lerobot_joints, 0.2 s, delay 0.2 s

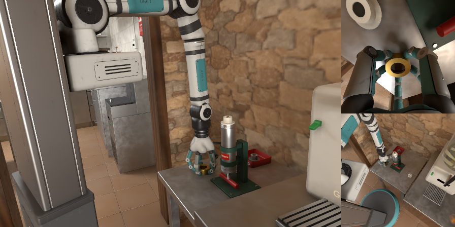R joints 4 76 101 3 4 -169, 477 -27 735, 0 0 -100, -95 31 0, 55, tips 0 -35 146, 33 -11 146, 21 29 146, -21 29 146, -34 -12 146. Torso joints 871. Base. Camera -219 -647 1224, 63 73 -25, 74 -67 -8
{"j1.pos": 3.9, "j2.pos": 75.7, "j3.pos": 100.6, "j4.pos": 3.0, "j5.pos": 3.7, "j6.pos": -168.8, "grip.pos": 35, "thumb_x.pos": 0.0, "thumb_y.pos": -35.3, "thumb_z.pos": 146.1, "index_x.pos": 33.2, "index_y.pos": -10.9, "index_z.pos": 146.1, "middle_x.pos": 21.1, "middle_y.pos": 28.6, "middle_z.pos": 145.9, "ring_x.pos": -21.1, "ring_y.pos": 29.4, "ring_z.pos": 146.0, "little_x.pos": -34.1, "little_y.pos": -11.6, "little_z.pos": 145.9, "t1.pos": 871.5, "forward.pos": 0.0, "left.pos": 0.0, "turn_left.pos": 0.0}

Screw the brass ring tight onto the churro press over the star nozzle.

{"j1.pos": 3.9, "j2.pos": 74.7, "j3.pos": 101.5, "j4.pos": 2.8, "j5.pos": 3.7, "j6.pos": -168.6, "grip.pos": 25, "thumb_x.pos": 0.0, "thumb_y.pos": -26.8, "thumb_z.pos": 142.6, "index_x.pos": 22.6, "index_y.pos": -7.0, "index_z.pos": 141.2, "middle_x.pos": 14.3, "middle_y.pos": 19.3, "middle_z.pos": 141.0, "ring_x.pos": -14.3, "ring_y.pos": 19.0, "ring_z.pos": 141.1, "little_x.pos": -22.6, "little_y.pos": -7.5, "little_z.pos": 141.3, "t1.pos": 871.8, "forward.pos": -0.1, "left.pos": 0.1, "turn_left.pos": 0.0}
